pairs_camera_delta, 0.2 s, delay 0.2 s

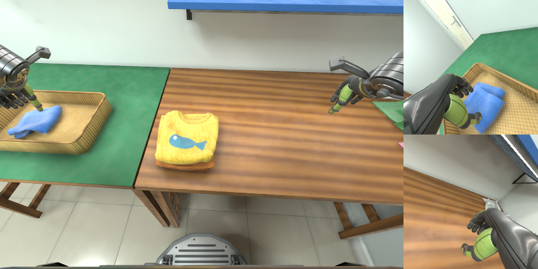R 416 -94 540, 0 51 86, 54 -72 43, 35, tips 15 22 124, 21 72 126, 4 72 126, -12 72 122, -28 75 109. L -573 -101 578, -13 57 81, 93 36 -10, 49, tips 15 -15 124, 21 -79 125, 4 -79 125, -13 -80 122, -27 -82 109. Base. Head 0 52. Camera 490, 0 -62 -78

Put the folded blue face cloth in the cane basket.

R: position x=+0 y=+0 z=+0 rotation rx=+0.0 ry=-0.1 rz=+0.0 thumb thumb_x=+0 thumb_y=+0 thumb_z=+1 index index_x=+0 index_y=+0 index_z=+0 middle middle_x=+0 middle_y=+0 middle_z=+0 little little_x=+0 little_y=+0 little_z=+0 | L: position x=+4 y=+13 z=+26 rotation rx=-0.1 ry=-9.0 rz=-11.5 grip=+1 thumb thumb_x=+0 thumb_y=+0 thumb_z=+0 index index_x=+0 index_y=+0 index_z=+0 middle middle_x=+0 middle_y=+0 middle_z=+0 ring ring_x=+0 ring_y=+0 ring_z=+0 little little_x=+0 little_y=+0 little_z=+1 | head pan=+0.1 tilt=+0.0
